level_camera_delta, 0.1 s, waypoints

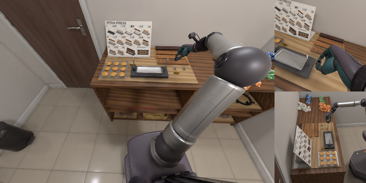R 288 424 630, -45 89 2, 4 0 100, 8, tips 15 31 124, 15 63 126, 7 45 63, -10 42 56, -22 42 51. Base. Camera 600, 0 80 61, 100 0 0

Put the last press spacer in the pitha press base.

R477482508500500500492t500511497i502489497m500500500r500500500l500500500
